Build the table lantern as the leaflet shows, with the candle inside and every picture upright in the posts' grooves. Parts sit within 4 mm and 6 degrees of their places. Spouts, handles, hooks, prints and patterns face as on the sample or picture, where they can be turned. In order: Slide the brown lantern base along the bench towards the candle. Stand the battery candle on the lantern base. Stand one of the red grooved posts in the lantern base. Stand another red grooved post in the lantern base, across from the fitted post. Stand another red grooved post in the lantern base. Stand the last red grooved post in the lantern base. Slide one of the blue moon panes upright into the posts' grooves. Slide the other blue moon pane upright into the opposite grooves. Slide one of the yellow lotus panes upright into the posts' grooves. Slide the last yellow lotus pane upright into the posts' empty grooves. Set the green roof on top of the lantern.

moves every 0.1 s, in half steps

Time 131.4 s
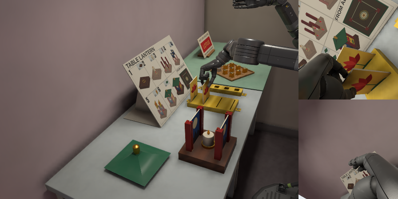C529 R619558590438497422422497562096t515488623i521606624m504606625r487607622l472604602e715624606 L562652546477589461587500450003t515466625i515439626m507457574r490460566l479461559e586585476

Lt500494500i501506500
Lt500495500i501505500
Lt500495500i501506500
Lt500494500i500506500
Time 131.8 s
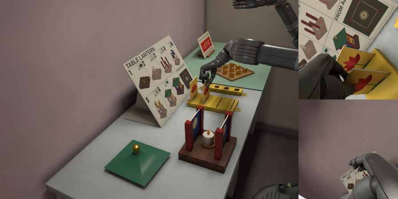C529 R619558590438497422422497562096t515488623i521606624m504606625r487607622l472604602e715624606 L562652546477589461587500450000t515461625i516444626m507457574r490460566l479461559e586585476

Li500506500
Lt501494498i501505498
Lt501490496i501509496m500500498r500499498l500500498
Lt502486494i502510495m500500497r500500497l501500497
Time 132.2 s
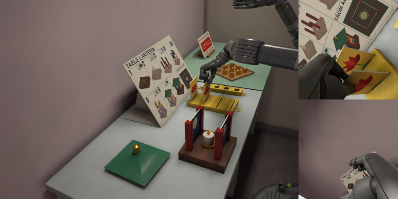C529 R619558590438497422422497562096t515488623i521606624m504606625r487607622l472604602e715624606 L562651546477589461587500450000t515461625i516448626m507457573r490459565l478461559e586585476

Lm500500497
Lm500500497r500500497l501499497
Lt501488496m500500497r500500497
hold
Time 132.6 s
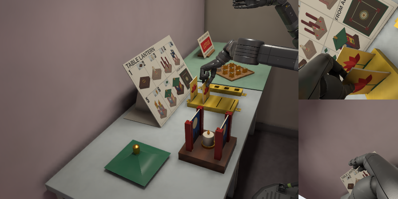C529 R619558590438497422422497562096t515488623i521606624m504606625r487607622l472604602e715624606 L562652546477589461587500450000t515458624i516445625m507456569r490460561l479460555e586585476

Lt501490496m500500497r500500497l500500498
hold
L501486498i502512495m500500497r500499497l500500498
L501466498
L502444494500504500500i502511496m500500497l500499498
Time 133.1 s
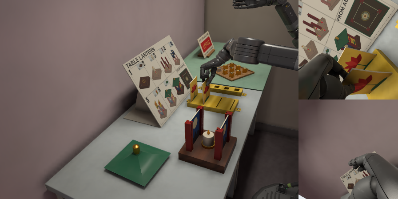C529 R619558590438497422422497562096t515488623i521606624m504606625r487607622l472604602e715624606 L562649546477589461587500450000t515459624i516446625m507456566r490459558l479460553e586583476

L500424492500510500500t502489496m500499498r499499498e496452478
L495412480502520499500e487442457
L491404462502532499500
L483408441502538499500m500499499r500498499l500499499
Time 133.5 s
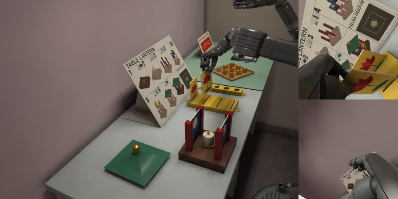C529 R619558590438497422422497562096t515488623i521606624m504606625r487607622l472604602e715624606 L561632543472590465579500438000t515459624i517445625m507455564r490458556l478459551e583572466

L475418425502540499500
L472428414502538499500
L469436407502538499500e485478363
L469444400502538499500e496484360
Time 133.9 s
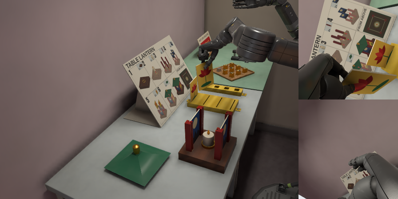C529 R619558590438497422422497562096t515488623i521606624m504606625r487607622l472604602e715624606 L555616526464590476558501419000t515459624i517445625m507455563r490457555l478458550e579566439

L472450397502536499500e505500360
L474454396502536501500e512516364
L473456393502536501500e521524369
L473460391502534499500e531524376
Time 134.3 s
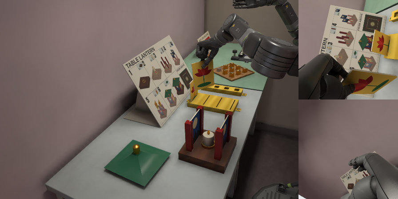C529 R619558590438497422422497562096t515488623i521606624m504606625r487607622l472604602e715624606 L549607505459590488534503406000t515459624i517445625m507455563r490457555l478458550e581568410

L476464388502534499500
L479468387502534501500
L481472387502534501500
L481476385502534501500
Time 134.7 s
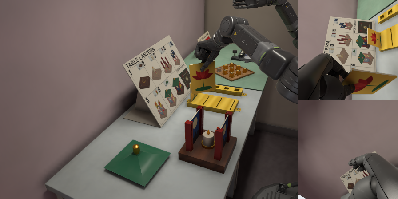C529 R619558590438497422422497562096t515488623i521606624m504606625r487607622l472604602e715624606 L545600482458591500511505401000t515459624i517445625m507455563r490457555l478458550e590575387

L483480388502534501500
L484482384501534502500
L484486384501534502500
L485494386500536500500
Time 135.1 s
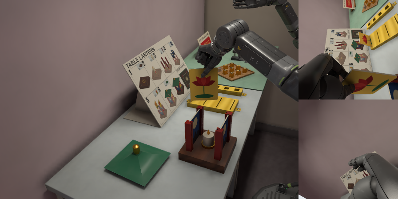C529 R619558589438497422422497562096t515488623i521606624m504606625r487607622l472604602e715624606 L541597459458590512486507401000t515459624i517445625m507455563r490457555l478458550e600583374

L486504393502538501500
L487518410502538501500
L489534433501534502500
L493540457499528502500
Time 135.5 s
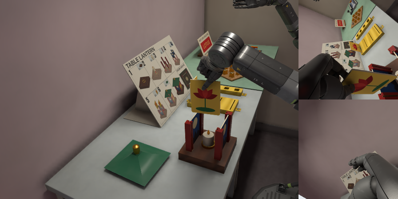C529 R619558589438498422422497562096t515488623i521606624m504606625r487607622l472604602e715624606 L539600440462589525461509408000t515459624i517445625m507455563r490457555l478458550e605587370

L497536481500520500500
L500524494500514500500
hold
L501502502
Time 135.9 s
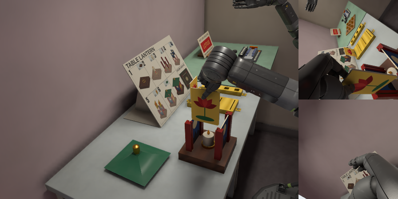C529 R619558589438498422422497562096t515488623i521606624m504606625r487607622l472604602e715624606 L539606437465589529452509413000t515459624i517445625m507455563r490457555l478458550e605587370

hold
hold
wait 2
L501498502
L501498504
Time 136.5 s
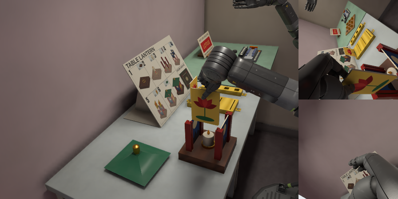C529 R619558589438498422422497562096t515488623i521606624m504606625r487607622l472604602e715624606 L539606437465589529452509413000t515459624i517445625m507455563r490457555l478458550e605587370

hold
hold
L502498501t503489497
hold
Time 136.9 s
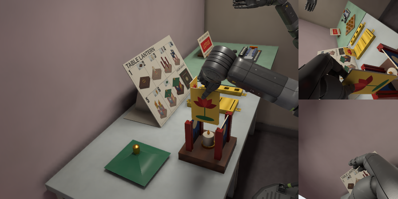C529 R619558589438497422422497562096t515488623i521606624m504606625r487607622l472604602e715624606 L539606437465589529452509413000t515459624i517445625m507455563r490457555l478458550e604587370

L501506498504496501500
L497512497508494502500
L499516498
L500514500504498501500
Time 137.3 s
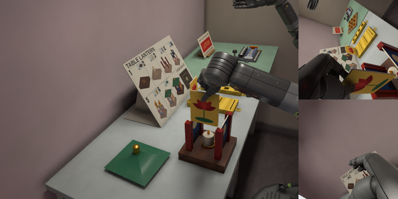C529 R619558589438498422422497562096t515488623i521606624m504606625r487607622l472604602e715624606 L538609437463588531454512412000t516459624i517445625m507455563r490457555l478458550e606588369

L502510501
hold
hold
hold
L499496502497502503500
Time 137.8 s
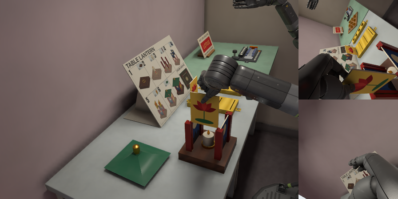C529 R619558589438497422422497562096t515488623i521606624m504606625r487607622l472604602e715624606 L538610437463587531454512412000t516459624i517445625m507455563r490457555l478458550e607589368

L498496501495502505500
hold
hold
hold
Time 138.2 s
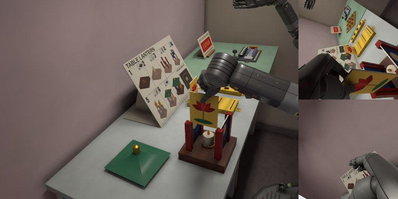C529 R619558589438497422422497562096t515488623i521606624m504606625r487607622l472604602e715624606 L538609437461587530453509412000t516459624i517445625m507455563r490457555l478458550e606589368

L502500501500502500500
L504502501
L502504501
L502506501
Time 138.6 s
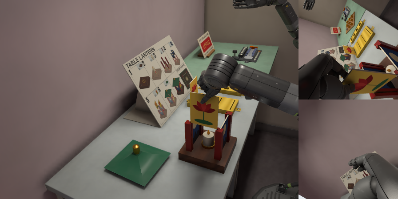C529 R619558589438497422422497562096t515488623i521606624m504606625r487607622l472604602e715624606 L538610437462587530452509413000t516459624i517445625m507455563r490457555l478458550e606589368

L502508501
L502508501
L502508501
L502508501
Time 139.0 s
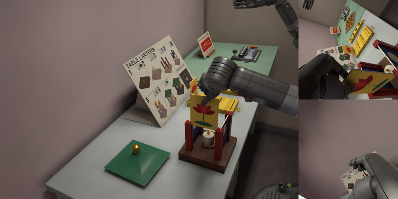C529 R619558589438497422422497562096t515488623i521606624m504606625r487607622l472604602e715624606 L538612437462587530453509413000t516459624i517445625m507455563r490457555l478458550e607589368

hold
hold
hold
L500510500
L500522500
